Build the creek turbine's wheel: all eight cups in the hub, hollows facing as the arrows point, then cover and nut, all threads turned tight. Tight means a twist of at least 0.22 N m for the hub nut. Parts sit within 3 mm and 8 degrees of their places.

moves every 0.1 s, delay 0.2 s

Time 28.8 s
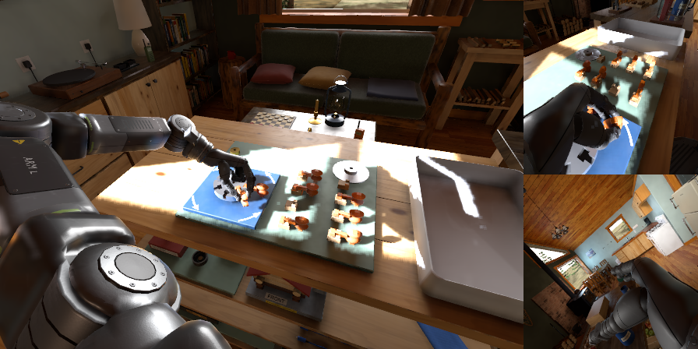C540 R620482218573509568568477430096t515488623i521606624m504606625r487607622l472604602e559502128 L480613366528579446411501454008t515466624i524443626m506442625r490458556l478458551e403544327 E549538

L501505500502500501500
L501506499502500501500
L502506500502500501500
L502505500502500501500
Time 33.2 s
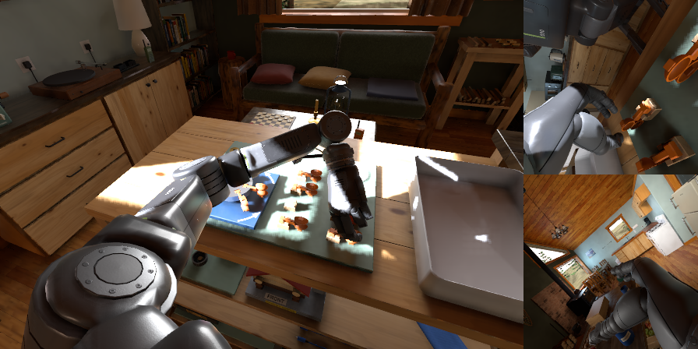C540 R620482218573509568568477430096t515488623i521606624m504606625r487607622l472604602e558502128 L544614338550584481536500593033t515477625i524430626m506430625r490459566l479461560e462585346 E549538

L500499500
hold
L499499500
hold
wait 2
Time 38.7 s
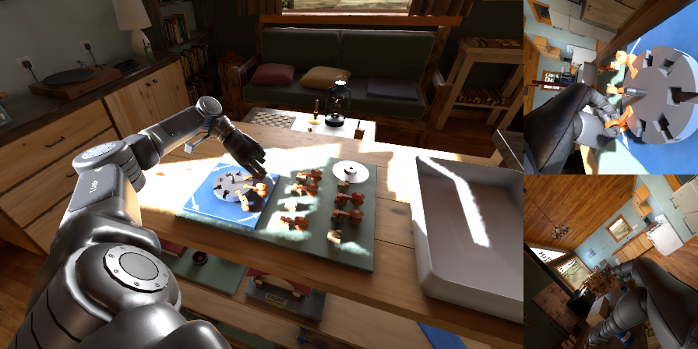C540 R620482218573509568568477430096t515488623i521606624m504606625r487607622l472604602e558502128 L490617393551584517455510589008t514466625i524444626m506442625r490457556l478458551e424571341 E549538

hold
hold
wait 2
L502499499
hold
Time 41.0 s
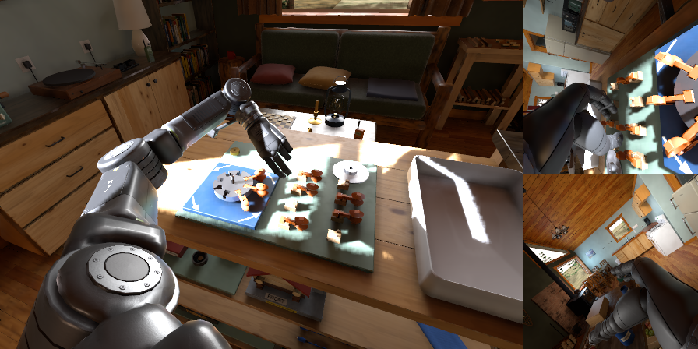C540 R620482218573509568568477430096t515488623i521606624m504606625r487607622l472604602e558502128 L513604377553585503485506599032t515477624i524429625m506430625r490459564l478460557e437574346 E549538

L550501468502520500500r500501501e546508506
L549504469502519500500r500501501l500500501
L547506471502518500500
L543510473502517499500
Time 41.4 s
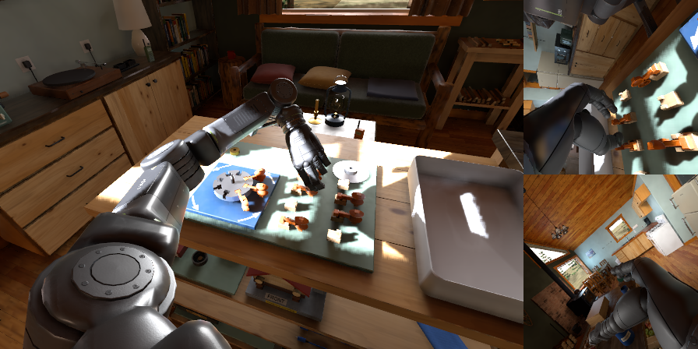C540 R620482218573509568568477430096t515488623i521606624m504606625r487607622l472604602e558502128 L534605363552585490514503599032t515477624i524430625m506430625r490459566l478460559e456577349 E549538

L534514479502514499500
L522518486501509499500
L510518493501504500500
L503512498
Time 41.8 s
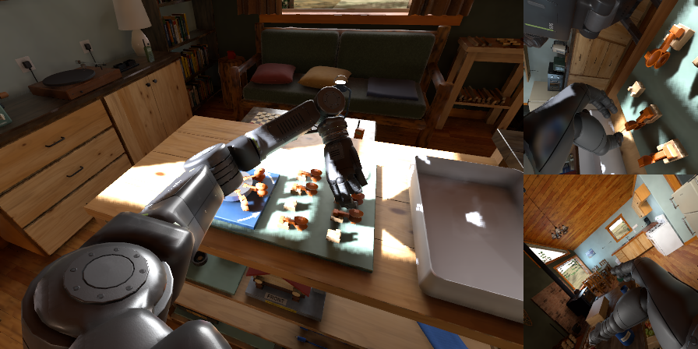C540 R619482218573509568568477430096t515488623i521606624m504606625r487607622l472604602e557502128 L548610354550585482534500594032t515477624i524430625m506430625r490460566l478460559e472580347 E549538

hold
L499500500
hold
L500500500t500497500i500502500m500503500
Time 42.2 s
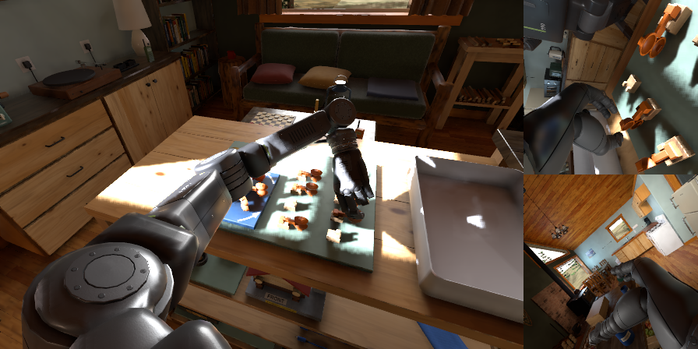C540 R619482218573509568568477430096t515488623i521606624m504606625r487607622l472604602e558502128 L550614353549585482535500594032t515477624i524430625m506430625r490460566l478460559e473581347 E549538

L500507500t500495500i500505500m500505500
L500515501m500505500
L500516501t500496500i500505500m500505500
L499513500t500496500i500505500m500505500
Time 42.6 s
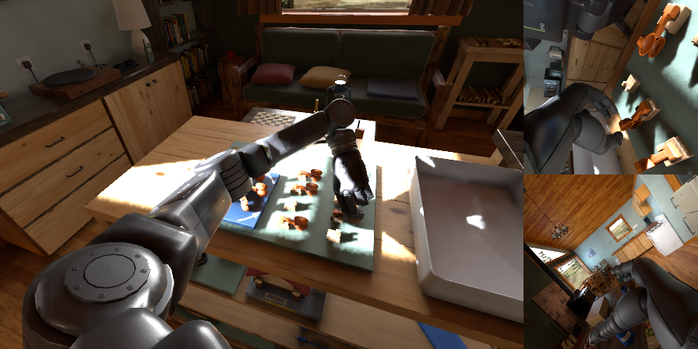C540 R619482218573509568568477430096t515488623i521606624m504606625r487607622l472604602e558502128 L549617353550585482535499594024t515473624i524434625m506434625r490460566l478460559e473582346 E549538

L499507500500501500500t500496500i500505500m500505500
Lt500496500i500505500m500505500
Lt500496500i500505500m500505500
Lt500496500i500505500m500505500
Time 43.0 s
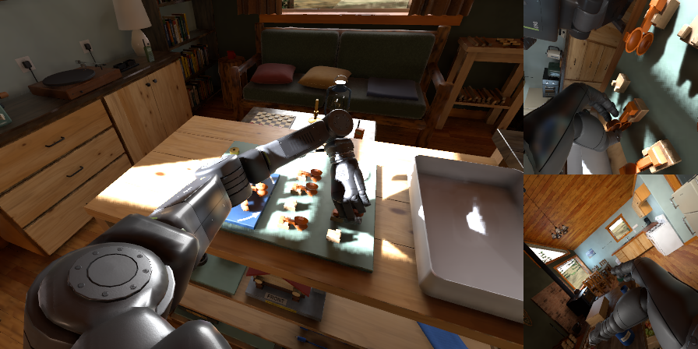C540 R619482218573509568568477430096t515488623i521606624m504606625r487607622l472604602e558502128 L549621353549585481536500593014t515468624i524440625m506440625r490460566l478460559e474584346 E549538

Lt499500500i500505500m500503500
Lt500495498i499502499m500502498
Lt501487496i499504498m499505497r500500498l501500498
Lt502480493i498506497m499507496r500500497
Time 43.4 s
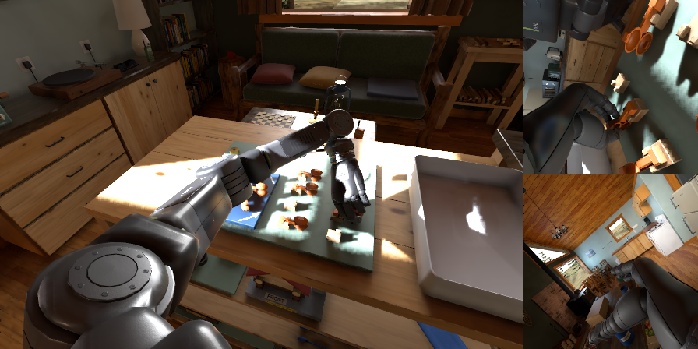C540 R619482218573509568568477430096t515488623i521606624m504606625r487607622l472604602e558502128 L549621353549585481536500593011t515469625i524443626m506443626r490460566l478460559e474584346 E549538

Li498508497m499508496l501500497
L500498500t502482494i498509497m500509496r500500497
L500488500500499500500r500500497l500500498
L498476501500496500500l500500498e492490505
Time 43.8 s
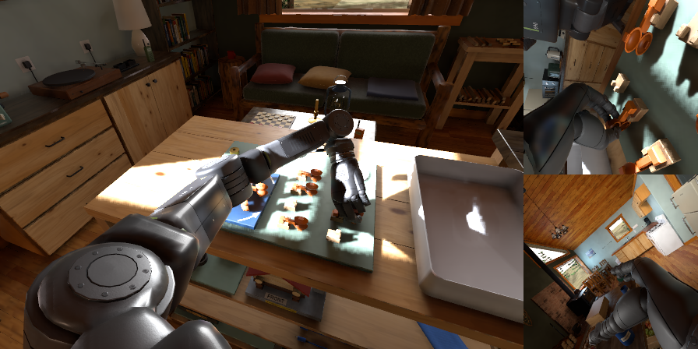C540 R619482218573509568568477430096t515488623i521606624m504606625r487607622l472604602e558502128 L549621353549585481536500593008t515466624i523442625m506443625r490460563l479460557e474584346 E549538

L489467505500487499500r500500497l500500498e473489507
L478466510499477499500
L467470515499471498500r500500497l500499498
L461478519500469498500
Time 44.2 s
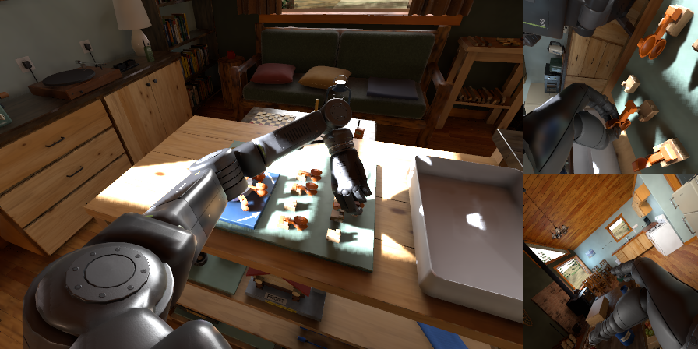C540 R620482218573509568568477430096t515488623i521606624m504606625r487607622l472604602e557502128 L546610355552585488523499597008t515466624i523442625m507443625r491460560l479460554e463580348 E549538

L458484521500468499500
L458489521499468499500r499499499l500499498
L458492522500468498500e434471483
L458495523501468498500
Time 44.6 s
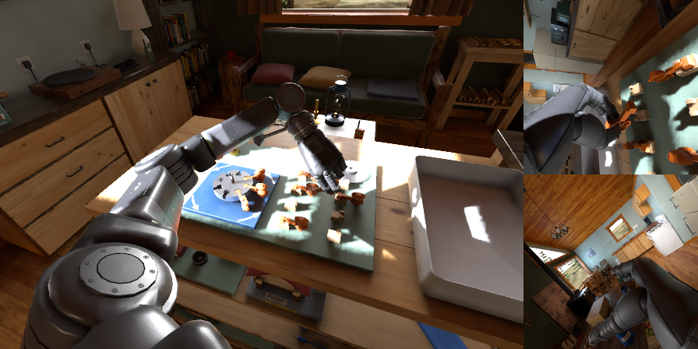C540 R620482218573509568568477430096t515488623i521606624m504606625r487607622l472604602e558502128 L528601366552584516471500596008t515466624i523442625m507443625r490460558l479459552e435575345 E549538

L458497523501468499500r500499499
L459498523500468499500
L459498524501468499500
L459499525501468499500r500498499
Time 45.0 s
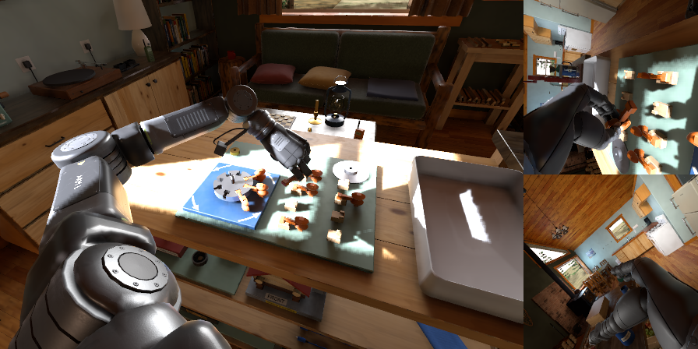C540 R620482218573509568568477430096t515488623i521606624m504606625r487607622l472604602e558502128 L509600376540583539430500571008t515466624i523443625m507443625r490459557l478459551e412556335 E549538

L459500525501468499500e483455475
L460501525502468500500
L460503526502467500500
L461504525501467500500
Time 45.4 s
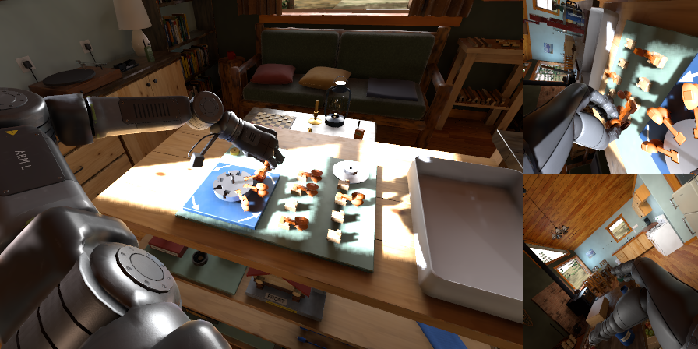C540 R620482218573509568568477430096t515488623i521606624m504606625r487607622l472604602e558502128 L490600388518582555405500531008t515466624i523443625m507443625r490457556l478459551e404534325 E549538

L460506525501468500500
L463507524502469500500
L469511522502472500500e557453513
L474515519501475501500e554472518
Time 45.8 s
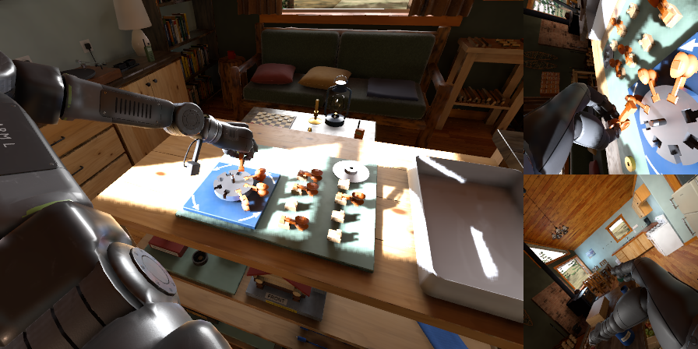C540 R620482218573509568568477430096t515488623i521606624m504606625r487607622l472604602e559502128 L474603397494581558401500489008t515466624i523442625m507443625r490457556l478459551e414513323 E549538

L482518514501483501500
L490519507501492501500
L496512502
L499503501500499500500
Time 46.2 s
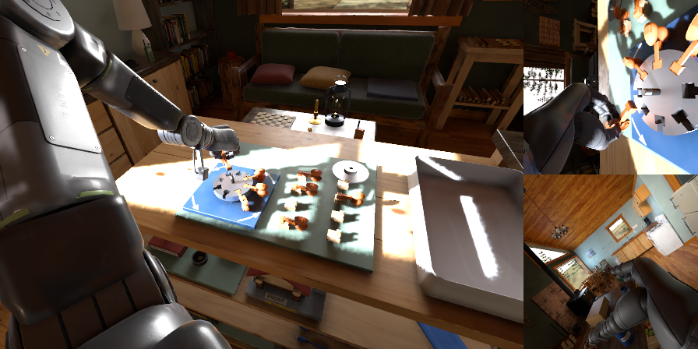C540 R620482218573509568568477430096t515488623i521606624m504606625r487607622l472604602e558502128 L462611404475580555409500459008t515466624i523442625m507443625r490457556l478459551e429508330 E549538

L501499500
hold
hold
hold
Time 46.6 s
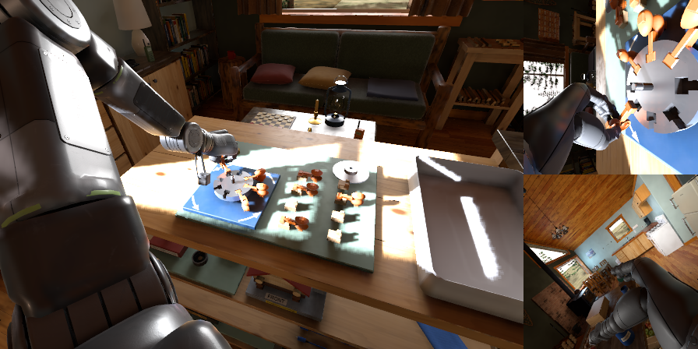C540 R619482218573509568568477430096t515488623i521606624m504606625r487607622l472604602e558502128 L462612404475580554409500458008t515466624i523442625m507443625r490457556l478459551e430509331 E549538

hold
L502499501
hold
hold
hold
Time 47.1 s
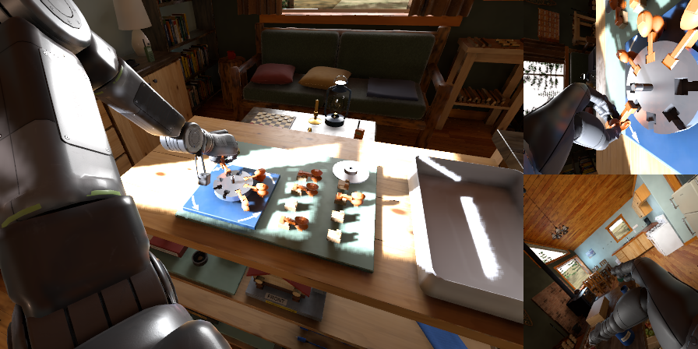C540 R620482218573509568568477430096t515488623i521606624m504606625r487607622l472604602e558502128 L462612404475580555409500459008t515466624i523442625m507443625r490457556l478459551e430508331 E549538

L501501500499502499500
L502503499499503498500
L501503499499502498500
L501503500
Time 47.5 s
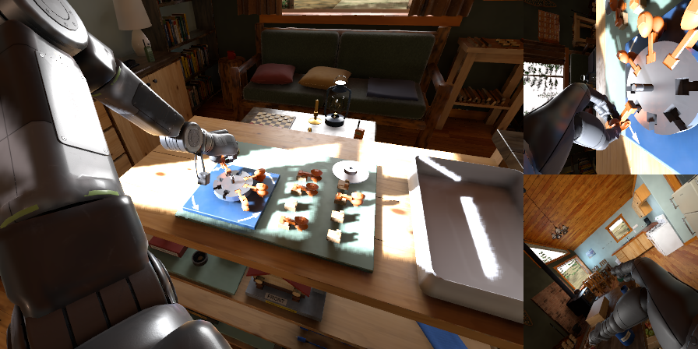C540 R620482218573509568568477430096t515488623i521606624m504606625r487607622l472604602e558502128 L462612404478581554408501461008t515466624i523442625m507443625r490457556l478459551e426510330 E549538

L502504500499501500500
L502505500498500500500
L501505500498500499500
L501506500498500499500
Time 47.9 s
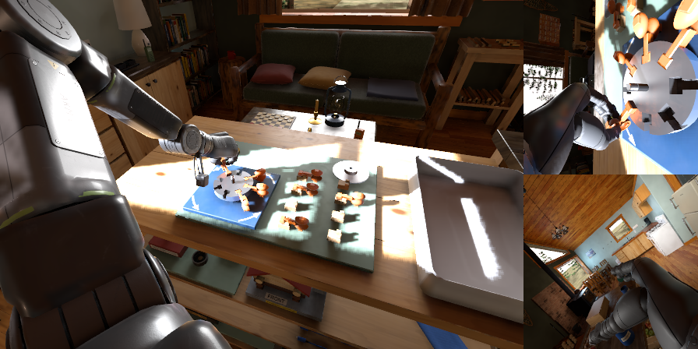C540 R620482218573509568568477430096t515488623i521606624m504606625r487607622l472604602e558502128 L463614404479582553408501461008t515466624i523442625m507443625r490457556l478459551e425513331 E549538

L501506501498500499500
L501504501498500499500
hold
L501500500499500500500
